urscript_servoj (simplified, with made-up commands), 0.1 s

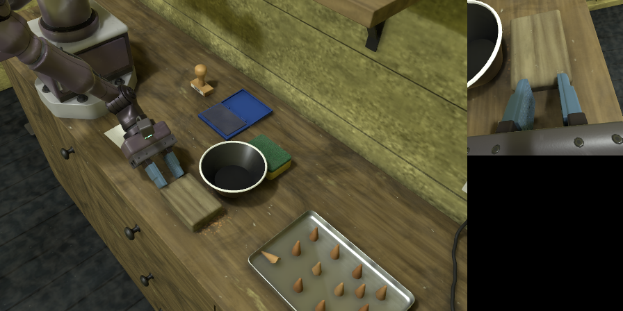R joints 45 72 34 129 -5 -62 138, 398 -27 832, 82 0 -57, 0 -100 0, 30. Camera 892 -290 1493, -51 45 -74, 65 76 1
servoj([0.7825, 1.2634, 0.5981, 2.2529, -0.0804, -1.0774, 2.4006])
rq_move(173)

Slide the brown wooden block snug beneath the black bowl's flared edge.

servoj([0.7606, 1.2560, 0.5971, 2.2334, -0.0659, -1.0619, 2.4115])
rq_move(174)
